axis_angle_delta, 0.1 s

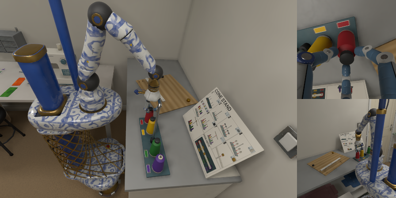R 405 -59 986, 0 1 -100, 64 77 1, 36, tips 0 -26 146, 23 12 147, -23 12 146. Base. Camera 274 -671 1603, 13 74 -66, 99 -10 9

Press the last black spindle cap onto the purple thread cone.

position: 0.0 0.2 0.4; gripper: 3.7; thumb: 0.0 -0.1 0.0; index: 0.1 0.0 0.0; middle: -0.1 0.0 0.0
